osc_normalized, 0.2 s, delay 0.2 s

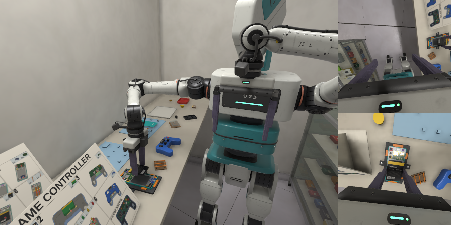R 361 -396 81, 0 0 -100, -100 -9 0, 58. L 373 -15 348, 0 0 -100, 0 -100 0, 128. Base. Camera 901 -3 611, -84 -38 -38, -41 91 -1

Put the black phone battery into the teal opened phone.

[0.000, 0.000, 0.000, 0.000, 0.000, 0.000, 0.13, 0.000, 0.000, 0.000, 0.000, 0.000, 0.000, -1.00, 0.000, 0.000, 0.000]
